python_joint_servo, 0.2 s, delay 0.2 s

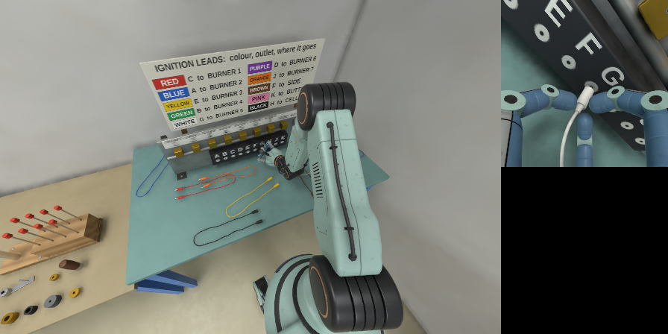R joints 20 49 118 155 60 -102, 594 -131 889, 91 5 -42, 18 -95 27, 17, tips 0 -17 133, 12 7 131, -15 9 133. Torso joints 301. Base. Camera 40 181 1547, 57 -24 -78, -38 -92 0
arm.servo_j([0.346, 0.861, 2.057, 2.704, 1.040, -1.781])
arm.gripper.move(0.017)
arm.move_thumb(0.000, -0.017, 0.133)
arm.move_index(0.012, 0.007, 0.131)
arm.move_middle(-0.015, 0.009, 0.133)
torso.move(0.301)
base.move(0.000, 0.000, 0.000)

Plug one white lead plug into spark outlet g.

arm.servo_j([0.350, 0.872, 2.061, 2.699, 1.076, -1.788])
arm.gripper.move(0.012)
arm.move_thumb(0.000, -0.012, 0.133)
arm.move_index(0.011, 0.006, 0.132)
arm.move_middle(-0.011, 0.006, 0.132)
